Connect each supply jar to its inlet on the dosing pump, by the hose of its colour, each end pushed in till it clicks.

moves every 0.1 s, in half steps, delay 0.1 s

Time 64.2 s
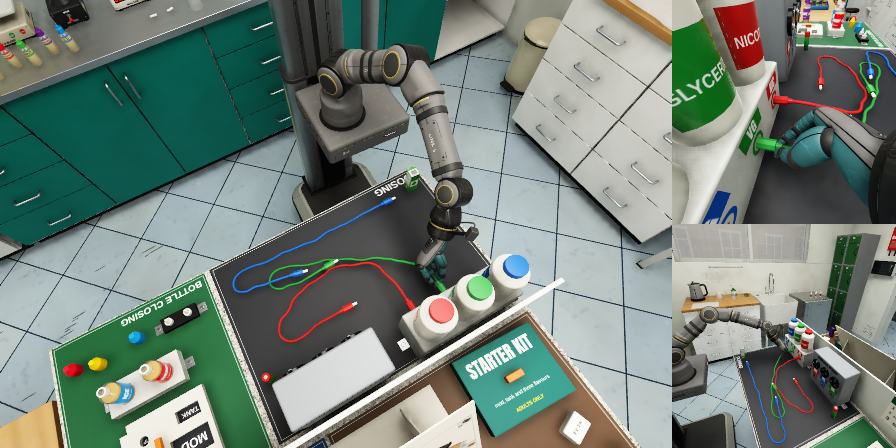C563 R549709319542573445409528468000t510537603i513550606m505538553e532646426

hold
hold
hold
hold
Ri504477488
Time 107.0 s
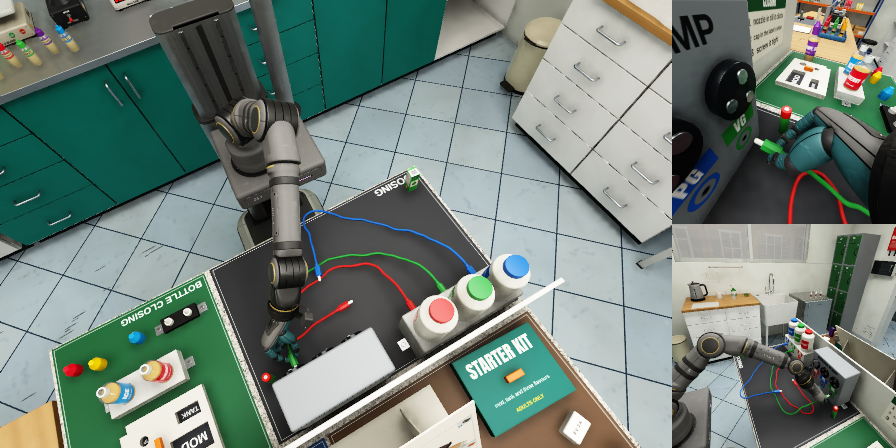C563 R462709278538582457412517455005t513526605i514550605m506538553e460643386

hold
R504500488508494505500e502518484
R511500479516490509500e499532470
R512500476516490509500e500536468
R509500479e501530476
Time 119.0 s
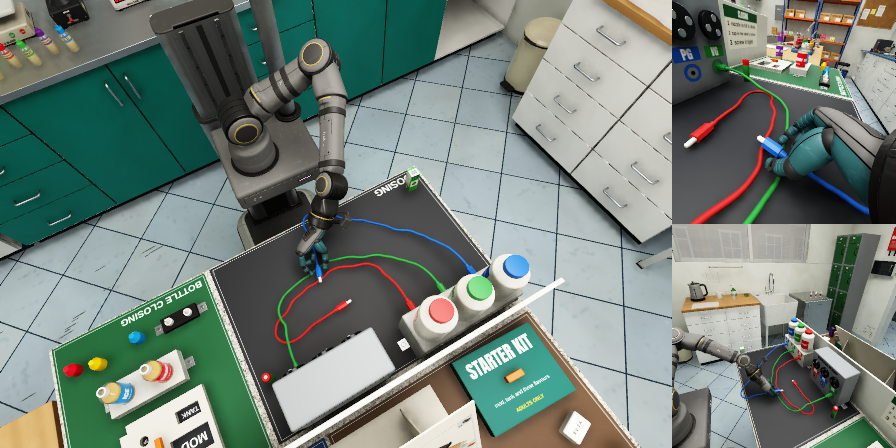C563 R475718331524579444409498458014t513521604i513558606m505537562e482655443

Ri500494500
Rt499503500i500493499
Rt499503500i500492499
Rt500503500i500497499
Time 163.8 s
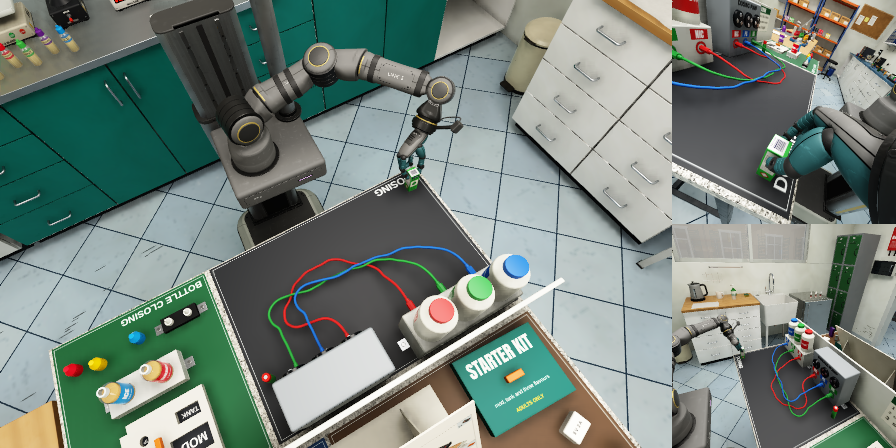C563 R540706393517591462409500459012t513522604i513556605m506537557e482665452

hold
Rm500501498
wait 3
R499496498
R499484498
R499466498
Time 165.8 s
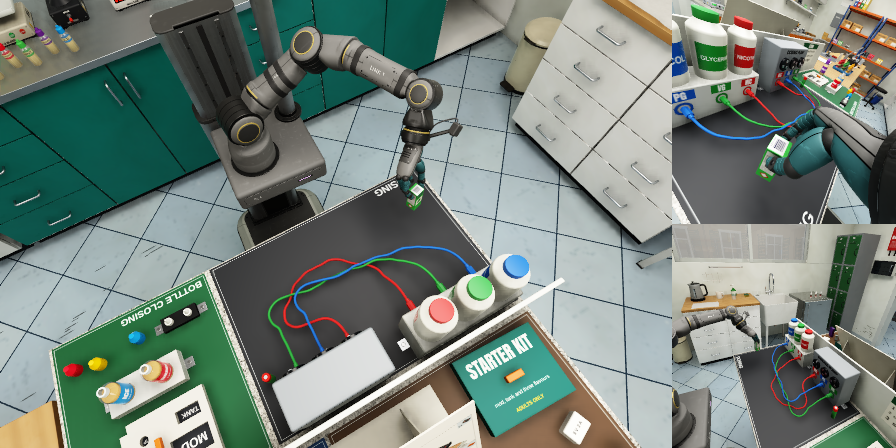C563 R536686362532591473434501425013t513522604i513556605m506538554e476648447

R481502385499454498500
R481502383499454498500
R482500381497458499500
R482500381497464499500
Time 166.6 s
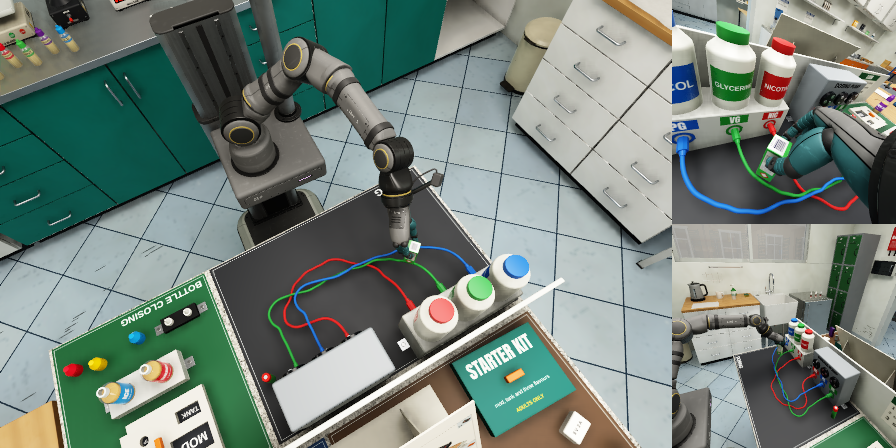C563 R531690326539591486466501406013t513522604i513556605m506538554e476641424

R493584464
R495586482
R498572494
R497556497
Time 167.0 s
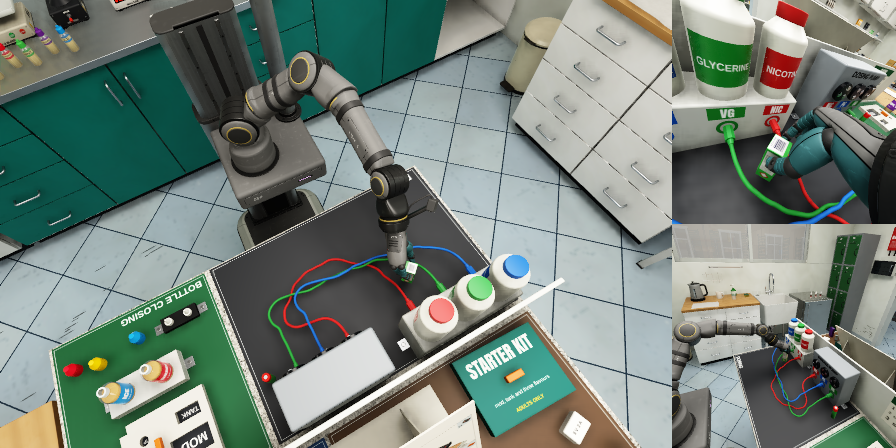C563 R531702323539591486466500406013t513522604i513556605m506538554e479646421

R497534499
hold
hold
hold
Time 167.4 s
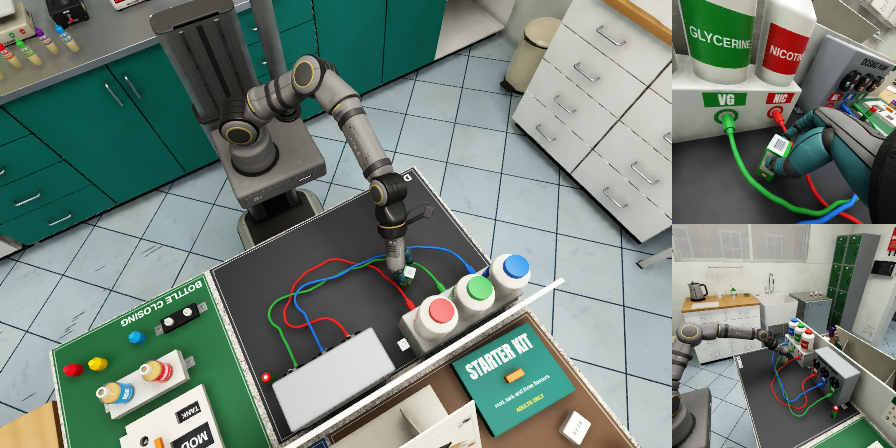C563 R530706323540591486466500406013t514521604i513556605m506538554e480647421

hold
Rt500503499i501497499
Rt499500500i500500501
Rt500499500i500501500
Rt500499500i500502500
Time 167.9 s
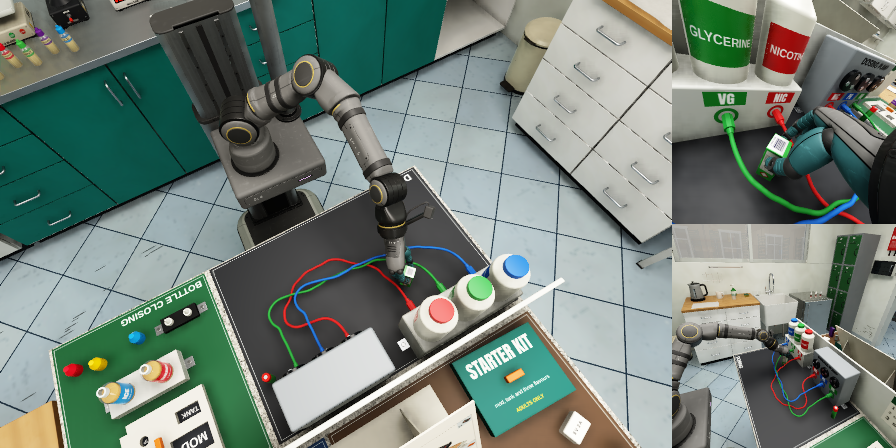C563 R530706323540591486466500406015t514520604i513557606m506538554e480647421

Rt500498500i500502499
Rt500497500i500503500
Rt500492500i500509500m500499503
Ri500509500m500500505
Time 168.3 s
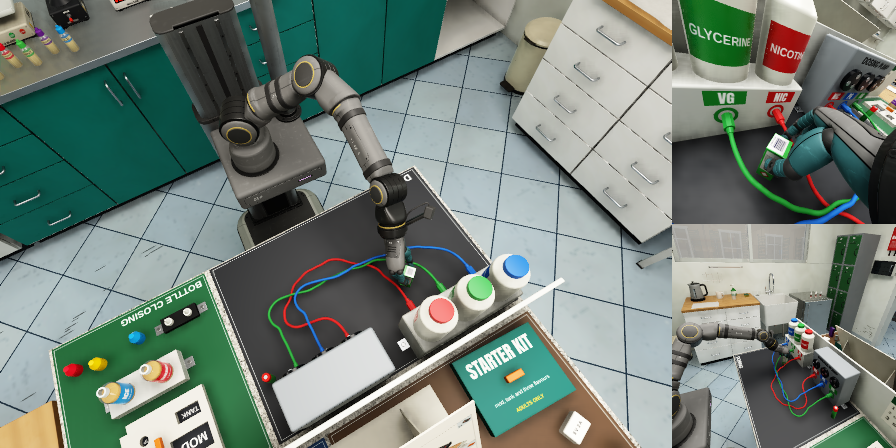C563 R530706323540591486466500406020t513517604i513561605m506537555e480647421

Rm500499506
Rt499497500m500500505
hold
Ri500501500
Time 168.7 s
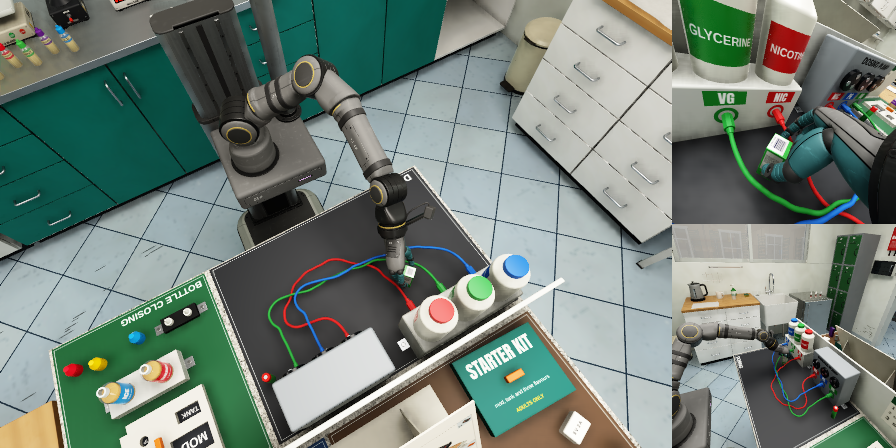C563 R530706323540591486466500406029t513511604i513568605m506537562e480647421

Rm500500501
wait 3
R497486499
R497462499e488482496
R493432505
R486408514
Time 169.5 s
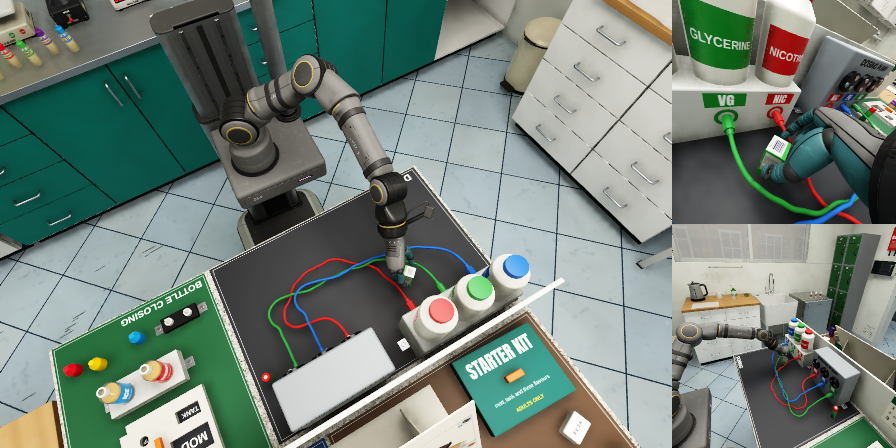C563 R531703323540591486466500406029t513511604i513568605m506537562e478645421

R471402530
R453412550
R440424568
R431436578
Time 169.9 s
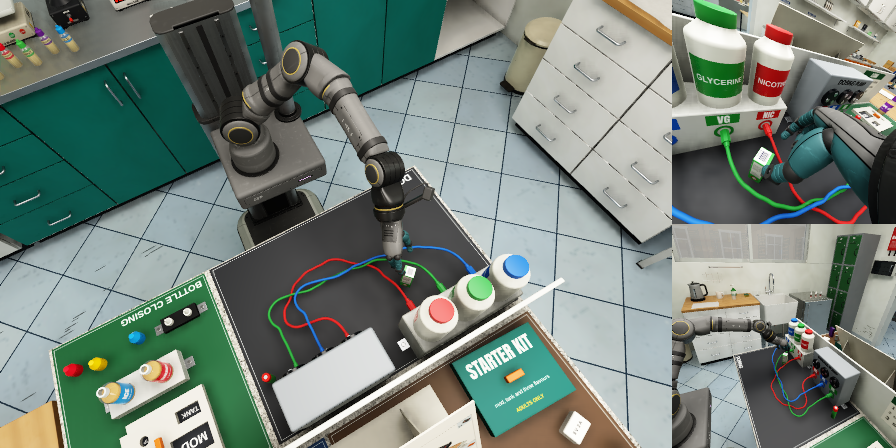C563 R526688328540591486466500406029t513511604i513568605m506537562e471636428

R427442582
R425446583
R430452579
R437458569
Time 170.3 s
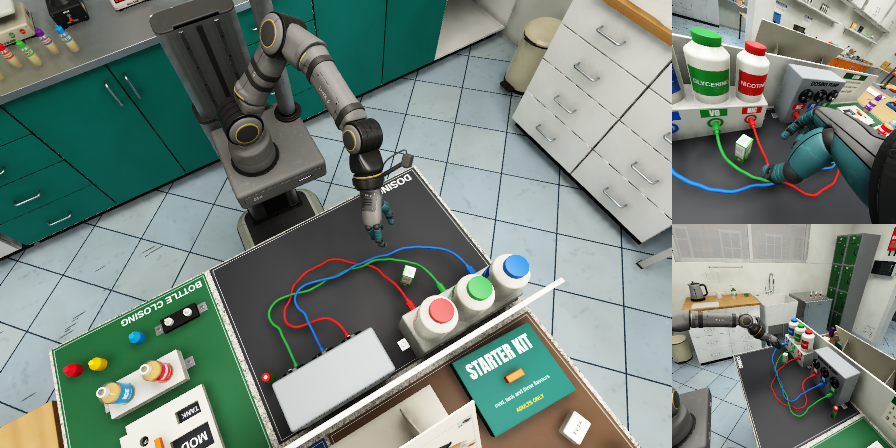C563 R513678343540590486466500406029t513511604i513568605m506537562e459629441

R452468553
R471480530
hold
R494496502
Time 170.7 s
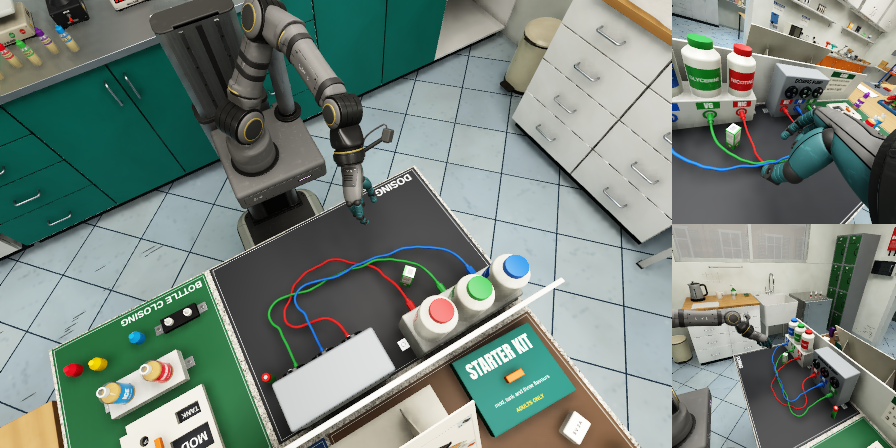C563 R508674350540591486466501406029t513511604i513568605m506537562e452627447

hold
hold
hold
hold
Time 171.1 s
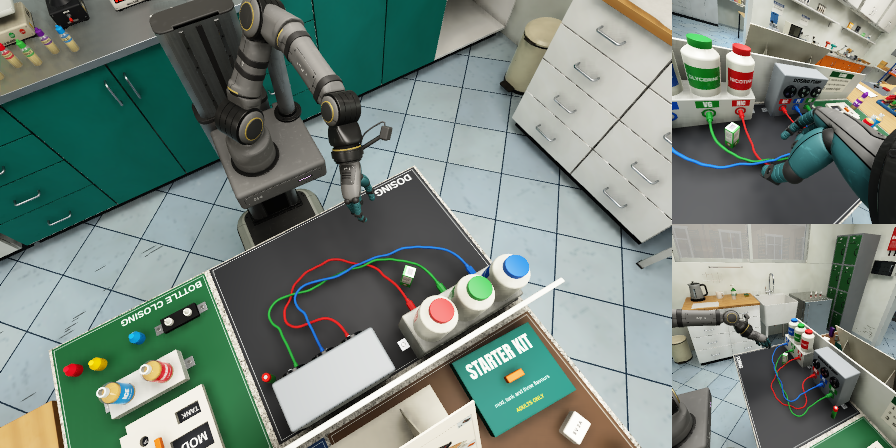C563 R507674350540591486466501406029t513511604i513568605m506537562e452627447

hold
hold
hold
hold
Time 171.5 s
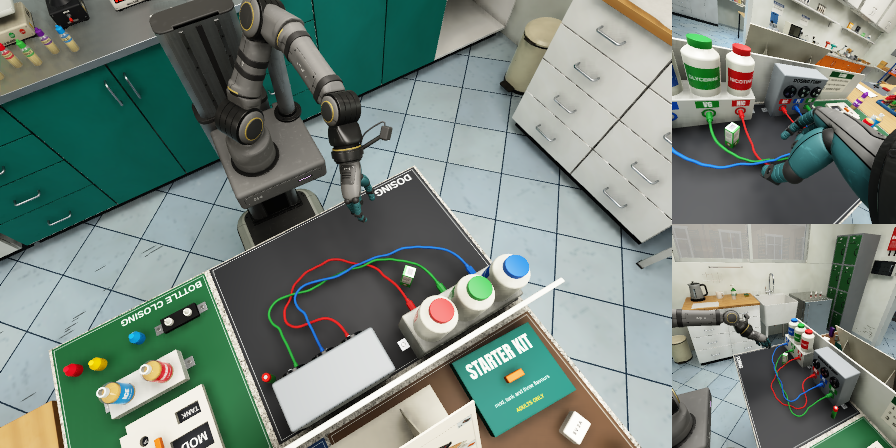C563 R507674350540591486466501406029t513511604i513568605m506537562e452627447

done
